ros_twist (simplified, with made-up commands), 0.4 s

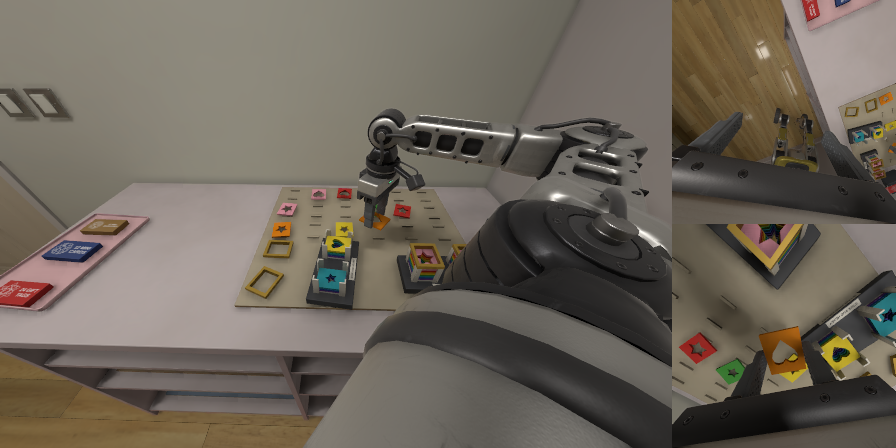R 301 -461 971, 0 -1 -100, -5 100 -1, 50. L 481 206 1340, 0 0 -100, 0 -100 0, 110. Base. Head -50 40. Camera 95 -65 1314, 49 -59 -64, -77 -64 0

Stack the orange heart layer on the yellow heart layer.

right_twist: {linear: {x: 0.087, y: 0.179, z: -0.001}, angular: {x: 0.01, y: 0.01, z: 1.02}}
right_gripper: {position: 0.046}
left_twist: {linear: {x: 0.000, y: 0.000, z: 0.000}, angular: {x: 0.00, y: 0.00, z: 0.00}}
left_gripper: {position: 0.110}
cmd_vel: {linear: {x: 0.000, y: 0.000}, angular: {z: 0.000}}
head: {pan: 0.00, tilt: 0.00}
